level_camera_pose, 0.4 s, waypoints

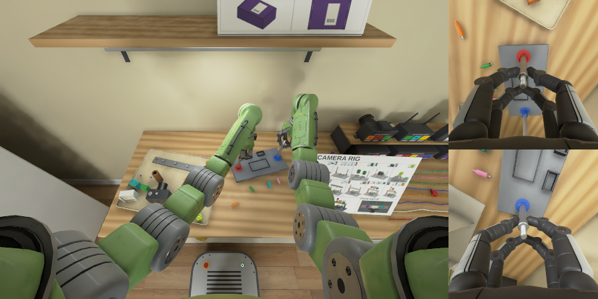R 322 639 533, 0 100 2, -53 -2 85, 8, tips 18 -12 145, 18 12 146, -18 5 145, -18 -4 145. L 93 637 461, -1 100 -1, -23 1 97, 8, tips 19 12 145, 18 -12 145, -18 -5 146, -18 4 146. Base. Head 0 52. Camera 1621, 0 79 61, 100 0 0
R580660383500600502447498585008t500500500i500500500m500500500r500500500 L523659365499600499477501597008t500500500i500500500m500500500r500500500 B500500500 E500500

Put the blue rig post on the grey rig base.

R581660380501600501536499593000t500531480i500457468m500459467r500541466 L523660362499600499562501578000t500472483i499542469m500543464r500457463 B500499500
